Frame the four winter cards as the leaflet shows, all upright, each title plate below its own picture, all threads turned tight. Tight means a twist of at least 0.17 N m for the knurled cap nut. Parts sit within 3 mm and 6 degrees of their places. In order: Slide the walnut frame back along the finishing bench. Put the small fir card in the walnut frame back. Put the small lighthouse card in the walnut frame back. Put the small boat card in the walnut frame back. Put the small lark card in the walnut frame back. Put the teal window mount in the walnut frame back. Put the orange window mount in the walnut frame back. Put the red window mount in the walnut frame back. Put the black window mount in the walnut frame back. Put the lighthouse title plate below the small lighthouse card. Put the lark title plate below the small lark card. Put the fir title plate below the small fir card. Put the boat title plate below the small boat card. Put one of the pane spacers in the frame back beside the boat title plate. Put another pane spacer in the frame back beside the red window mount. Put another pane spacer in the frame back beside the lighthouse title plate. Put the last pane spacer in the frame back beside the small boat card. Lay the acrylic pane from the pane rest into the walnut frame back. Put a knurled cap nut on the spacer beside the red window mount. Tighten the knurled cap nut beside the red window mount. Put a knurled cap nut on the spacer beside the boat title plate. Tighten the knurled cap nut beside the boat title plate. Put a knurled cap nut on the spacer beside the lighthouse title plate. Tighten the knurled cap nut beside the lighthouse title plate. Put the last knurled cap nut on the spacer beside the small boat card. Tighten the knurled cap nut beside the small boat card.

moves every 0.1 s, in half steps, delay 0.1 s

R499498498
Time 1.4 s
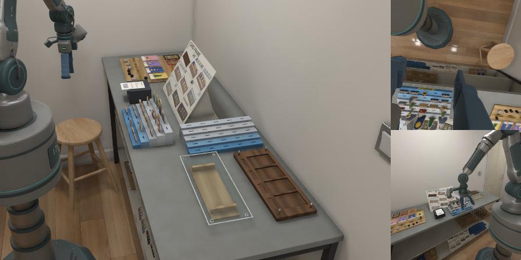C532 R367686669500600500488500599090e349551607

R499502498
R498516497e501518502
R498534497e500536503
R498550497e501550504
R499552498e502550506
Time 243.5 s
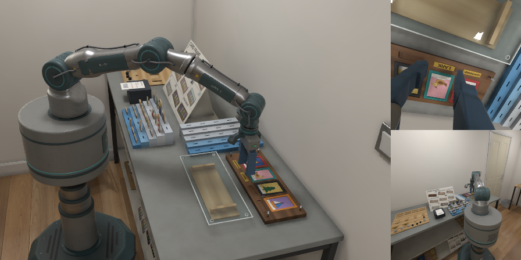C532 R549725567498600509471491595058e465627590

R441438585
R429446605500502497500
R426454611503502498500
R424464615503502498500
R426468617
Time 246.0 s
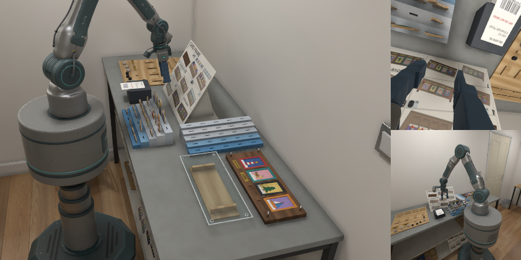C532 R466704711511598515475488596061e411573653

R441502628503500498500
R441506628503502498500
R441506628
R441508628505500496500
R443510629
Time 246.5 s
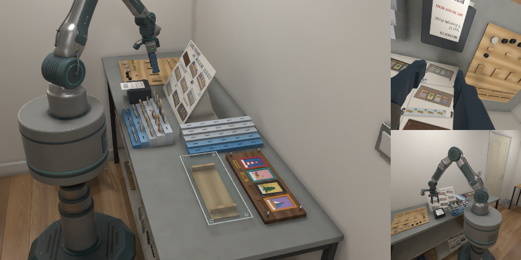C532 R451706743513598517476487596061e406578669

R444512628505500496500
R444514628
R446516627503502498500
R446520627503502498500
R447522628505500496500
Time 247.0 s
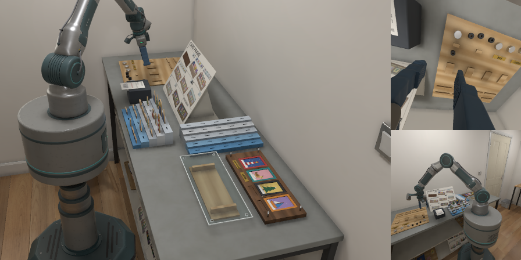C532 R437709775516597518476486596061e401590688

R449526627505500496500
R449530627505500496500
R451536623505500496500
R453542616505500496500
R463544596
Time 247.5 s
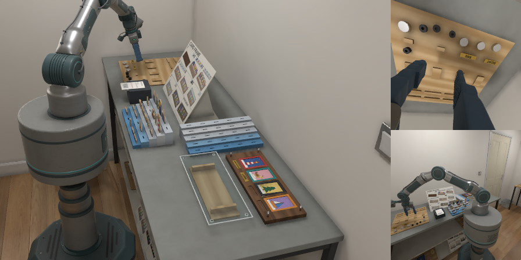C532 R423717806518596519476485596061e394612707

R473544573503500498500
R485538547
R489530526
R496518511
R498512504
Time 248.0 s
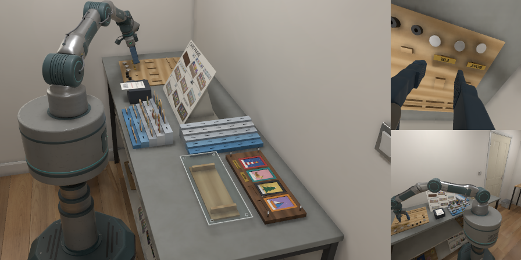C532 R418727821520596520476485596061e391634718

hold
R499502498
hold
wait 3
R500496493
hold
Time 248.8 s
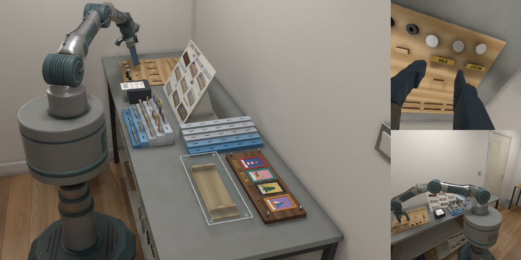C532 R418729821520596521476484596061e391637718

R500496493
hold
hold
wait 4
R498510497
R496524495
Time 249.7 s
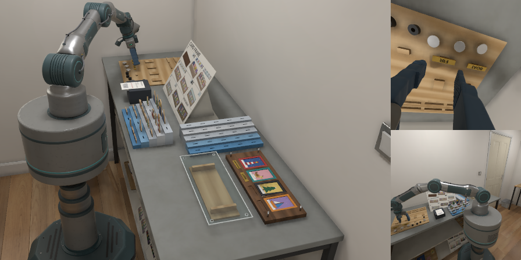C532 R418729821520596521476484596061e391635718

R496530495
R498524497
R498518497
R498516497
R498512494
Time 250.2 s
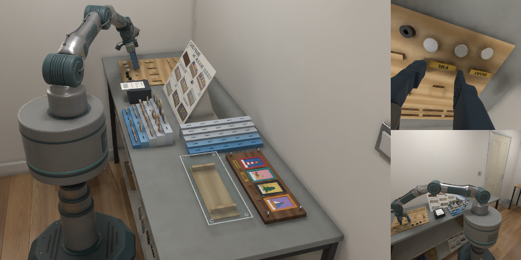C532 R418735820520596521476484596061e391639719

hold
R499498496
R499498496
R499498496500502500492
hold
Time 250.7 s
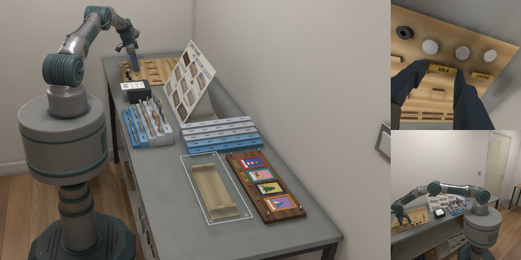C532 R418738820520596521476484596061e391640719

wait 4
R498496497500500500497
hold
hold
R499482498
R499466498
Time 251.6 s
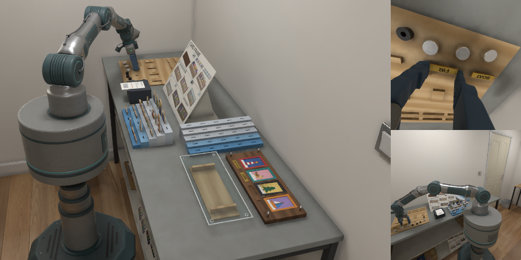C532 R418738820520596520477484596055e391639719

R499458498
R499466496
R499476496
R499484496
R498490497
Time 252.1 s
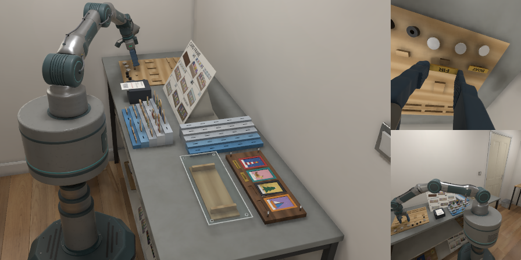C532 R418730820520596520477484596055e391636718

hold
hold
hold
R505478484
R512458466
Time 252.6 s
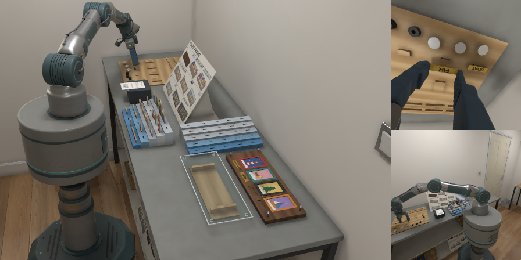C532 R418730820520596520477484596055e391635718

R529438433
R542440403
R550446381
R553458374497498500500
R553466372
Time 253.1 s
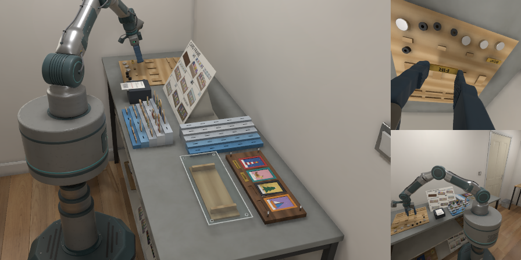C532 R427717799520596521477483596055e395611707

R556470372
R557474371
R557476371
R556480369
R556482369
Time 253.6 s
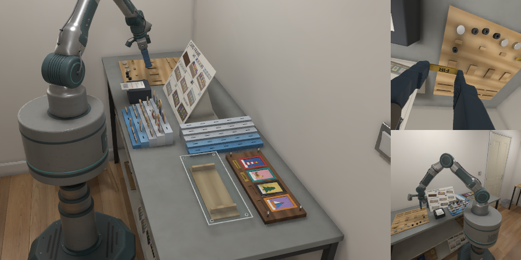C532 R442711768520596521476484596055e401590688

R557484371
R557484371497500500500
R557486371
R557488371496500498500
R559490372
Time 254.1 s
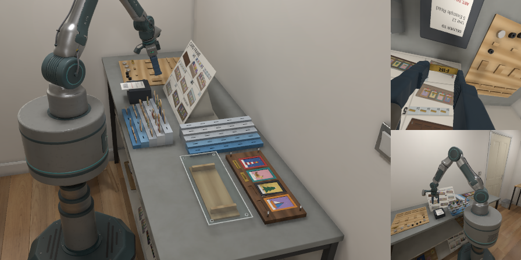C532 R457708736520596521475484596055e406578669

R559490372
R560492371497500500500
R560492371
R560494371
R560496371497500500500
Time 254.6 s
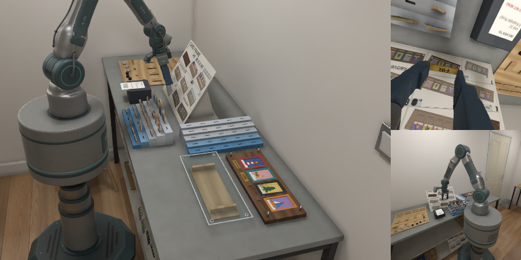C532 R472706704520596520475486596055e411573653

R562496370
R562498370
R563498372
R563500372497500500500
R563500372
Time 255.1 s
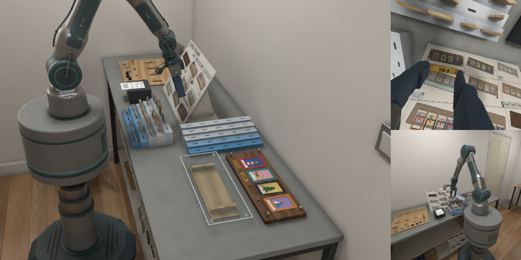C532 R488706672520596519474486596055e416571638

R563502372
R564504373
R564504373
R566506372496500498500
R566506372
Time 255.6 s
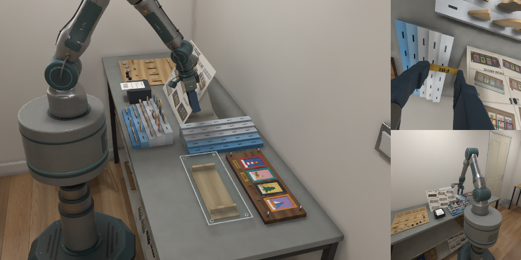C532 R504707640520596519474487596055e425574625

R565508375
R567508376
R567510376
R567510376497498500500
R567512376
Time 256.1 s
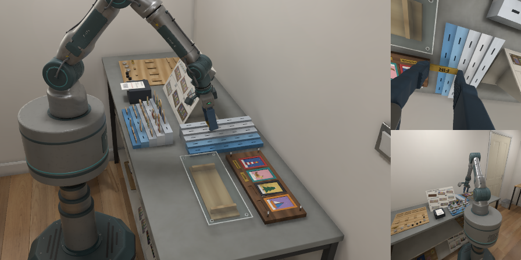C532 R521709609520596518474488596055e437582611

R567514376
R567516376498500497500
R566518379
R568522381
R569526382
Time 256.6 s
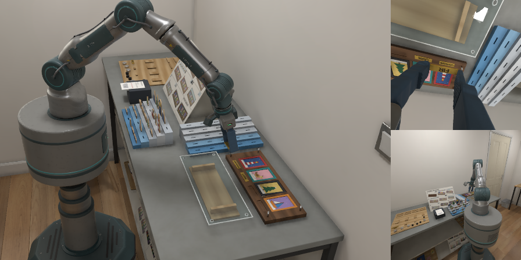C532 R538714578520596517473488595055e448597595

R568532385496500498500
R566536392
R556540412
R543542432
R528536458
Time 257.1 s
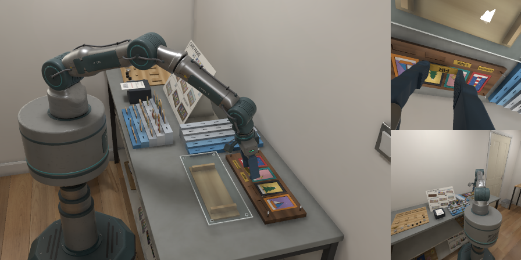C532 R554723551520597517472489596055e460624580

R516528478
R507518492
R502512499
hold
R498500501
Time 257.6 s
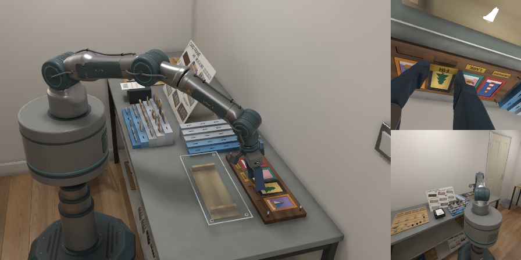C532 R558730546521597516473490596055e463637576

hold
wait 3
R495496506
R496496508
hold
hold
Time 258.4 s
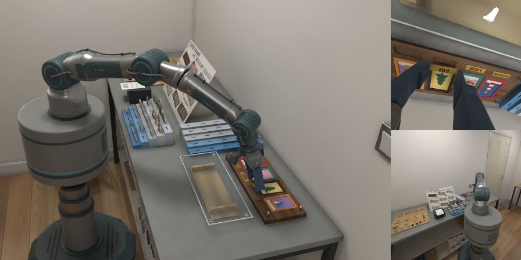C532 R557730547521597516473490596055e463637577

hold
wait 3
R495508504
R495522504
R495528504
R497522502
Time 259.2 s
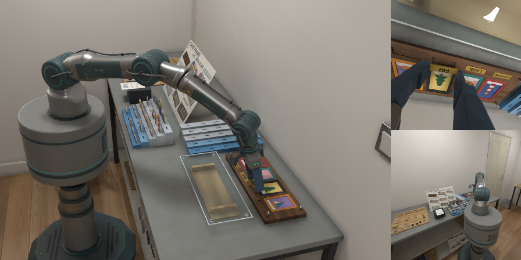C532 R557732547521597516473490596055e463638577

R497512502
R497508502
R497502502
hold
hold
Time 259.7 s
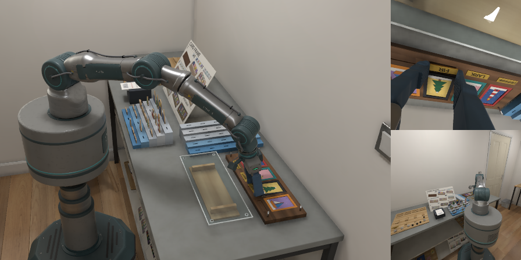C532 R557736547521597516473490596055e464640576

R497496502502500499503
hold
hold
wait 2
R499496498
R502496496
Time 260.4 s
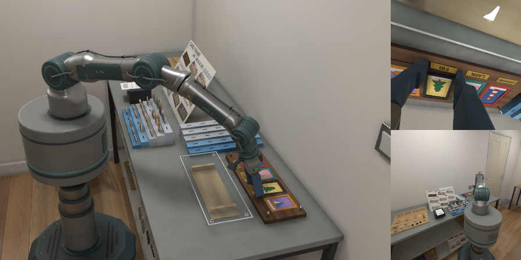C532 R557736547521596517473490596058e463640576

R502496496
R502494499
R500480500
R498464501
R497458502
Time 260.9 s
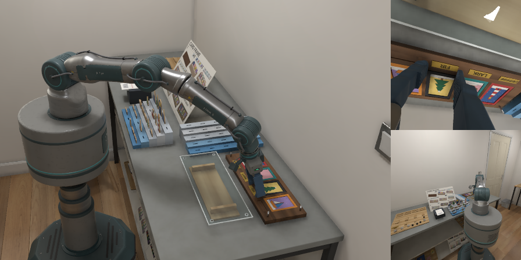C532 R558735546521596517473489596058e464642576

R497462502
R497472502
R497482502
R497490502
hold
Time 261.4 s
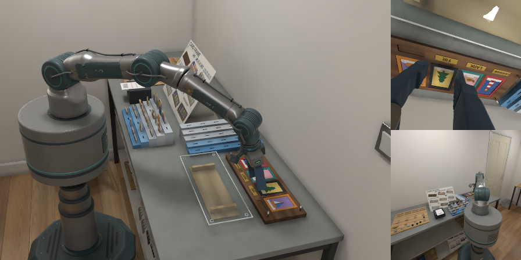C532 R558728546521596517473490596058e463638576

hold
hold
B500504500
B498516500
B496532500
B494546499
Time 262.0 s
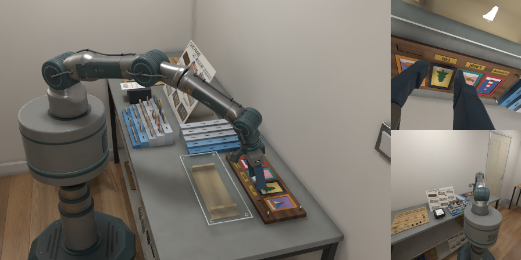C532 R558728547521596517473489596058e462638578

R495492506497500500500 B493554499
R496498501 B493554499
B494547500
B496534500
B498518500
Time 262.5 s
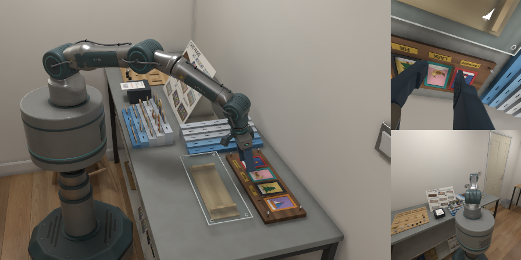C532 R551727572521596516473490596058e456638602

hold
hold
hold
hold
hold
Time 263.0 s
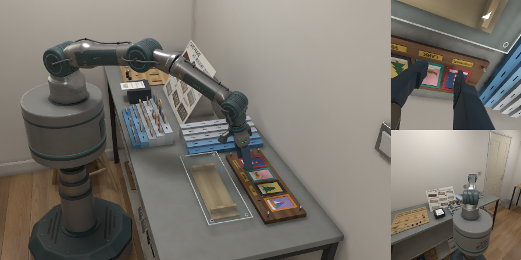C532 R550728575521596516473490596058e455638606

hold
hold
R488480514
R473462531500500500503
R450446560
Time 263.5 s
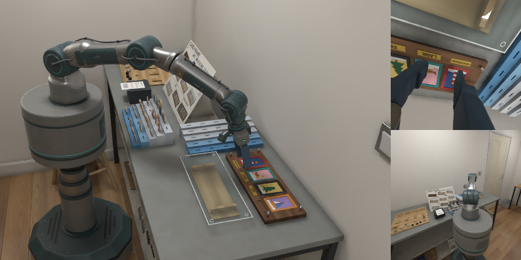C532 R549726577521596516473490596058e454636607

R431448585500500503500
R422452602
R418458607501500504500
R417464609501500504500
R418468610499500506500
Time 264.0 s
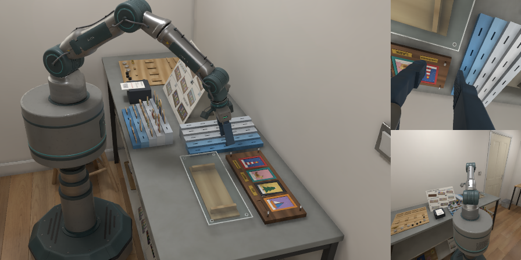C532 R532715599520597516473490596061e444605618

R418472613
R419474615502498506500
R420478616502498506500
R424480615502500506500
R424482618501500504500
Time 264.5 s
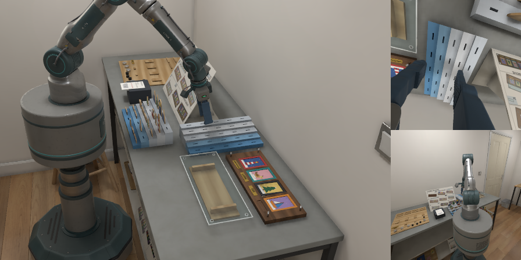C532 R512709627517597515473490596061e431586633

R424482618501500504500
R425484620502500506500
R427486619502500506500
R431490621502498506500
R431492621501498504500
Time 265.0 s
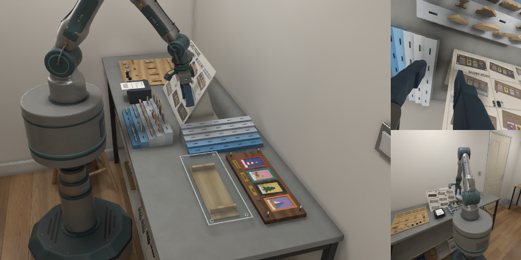C532 R494705656514598515474489596061e419575648

R435494622501500504500
R435494622501500504500
R436496624502500506500
R437498626502500506500
R440498626502500506500
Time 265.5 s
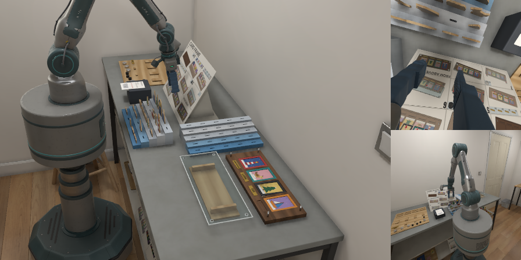C532 R477705687510598514475489596061e409571661

R442500625
R443502626502498506500
R444504628
R447506628502500506500
R446506627
